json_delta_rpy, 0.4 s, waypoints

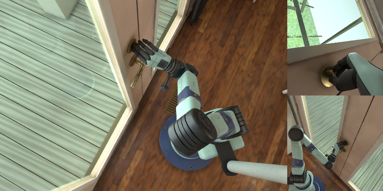R 406 274 1091, 87 49 -3, -27 52 81, 3, tips 18 38 124, 21 58 126, 3 54 125, -13 50 122, -28 52 109. Camera 12 363 1897, 24 -7 -97, -31 -95 -1

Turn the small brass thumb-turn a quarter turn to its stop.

{"arm": {"position": {"x": -1.2, "y": 0.7, "z": -1.3}, "rotation": {"roll": -34.0, "pitch": -16.7, "yaw": 6.5}, "grip": 0.00, "thumb": {"thumb_x": 2.8, "thumb_y": 40.2, "thumb_z": -24.5}, "index": {"index_x": -2.0, "index_y": -29.2, "index_z": -14.2}, "middle": {"middle_x": 2.0, "middle_y": -9.0, "middle_z": -5.0}, "ring": {"ring_x": 0.0, "ring_y": 0.8, "ring_z": -0.4}, "little": {"little_x": 0.1, "little_y": 0.0, "little_z": 0.0}}}
